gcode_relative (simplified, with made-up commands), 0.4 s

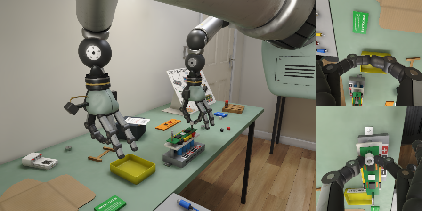R 405 -24 125, 1 0 -100, -100 1 -1, 12, tips 0 -15 144, 23 77 145, 0 14 146, -23 78 145. L 442 398 175, -1 0 -100, 100 0 -1, 0, tips 0 10 128, 23 -91 138, 0 -4 130, -23 -91 138. Base. Camera -1 737 428, 58 -77 -27, -80 -60 -1

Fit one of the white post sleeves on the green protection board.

T1 G91 G1 X0.3 Y0.2 Z-9.7 A0.0 B0.1 C0.2 S0.4
